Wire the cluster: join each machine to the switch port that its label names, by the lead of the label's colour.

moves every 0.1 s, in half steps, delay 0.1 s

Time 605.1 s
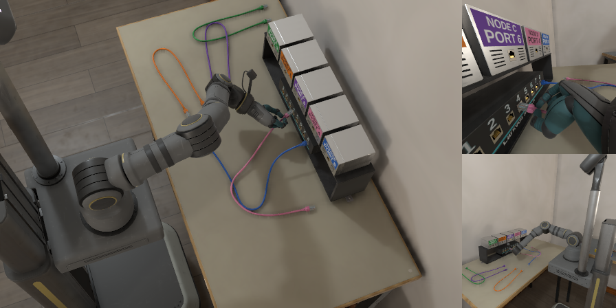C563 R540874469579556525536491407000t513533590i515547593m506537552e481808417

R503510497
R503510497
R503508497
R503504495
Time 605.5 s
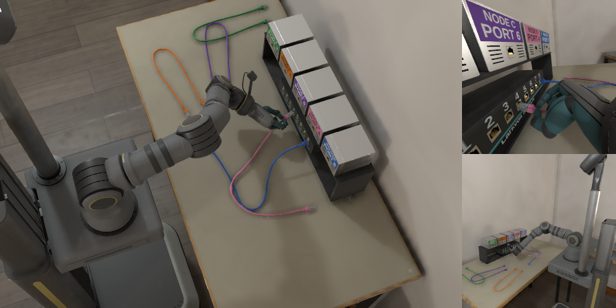C563 R540876468579556525536491407000t513533590i515547593m506537552e481809418

R505504493
R506502489
hold
R506500492
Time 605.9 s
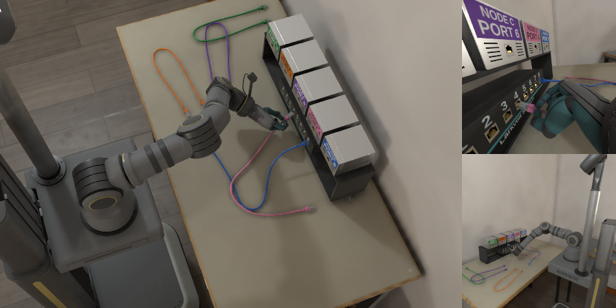C563 R540876468579556525536491407000t513533590i515547594m506537552e481809417

R505500493
hold
hold
R499500493
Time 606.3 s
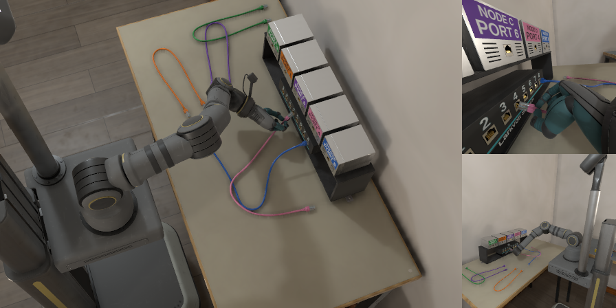C563 R541876467579556526537491407000t513533590i515547594m506537552e481809417

R496500493
R491498492498506507500
R488494495498510515500
R484488500496514522500
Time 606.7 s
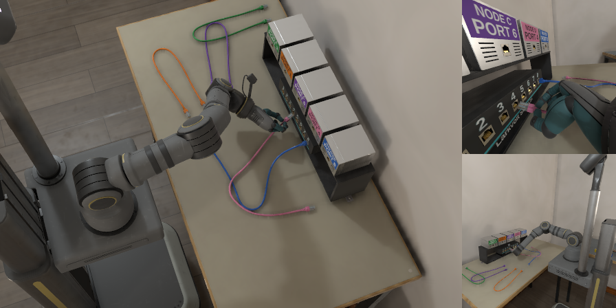C563 R540876466578558524535491407000t513533590i515547594m506537552e481808416

R486488502496516525500
R489488502494514524500
R491492502495512518500
R494494502496506511500
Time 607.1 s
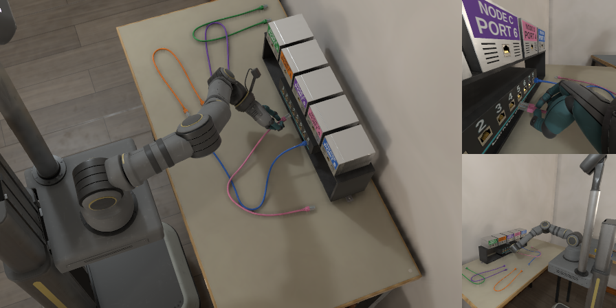C563 R537875466571569515528492404000t513533590i515547594m506537552e480807417

hold
hold
hold
R507498502499494493500
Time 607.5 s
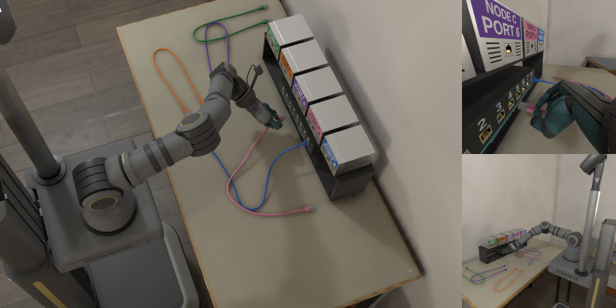C563 R536875467569571513527492404000t513533590i515547594m506537552e480808418

R514498507498488486500
R517500507498488486500
R515500505
R513500502
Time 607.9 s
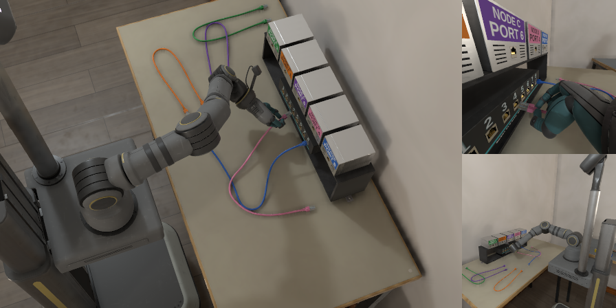C563 R539874468573567517532489406000t513533590i515547594m506537552e480808419

R511498504
R507498502
hold
hold
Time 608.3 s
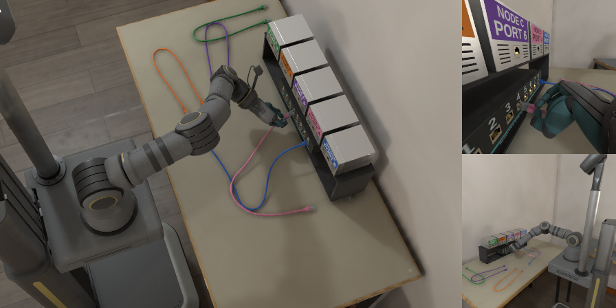C563 R540874468573567517532489406000t513533590i515547594m506537552e480808419

R503498500
hold
R503500500
R504502499
R504506499
R504506499
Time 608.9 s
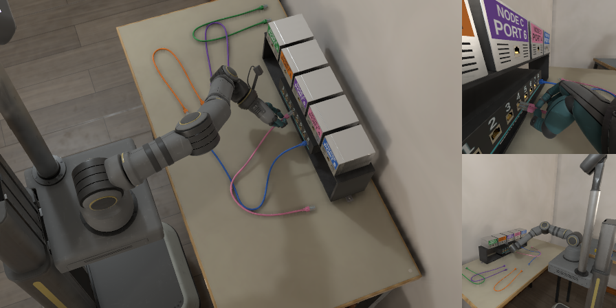C563 R540875468573567517532489406000t513533590i515547594m506537552e480809419

R504506499
R503504497
R505502496
R506502492
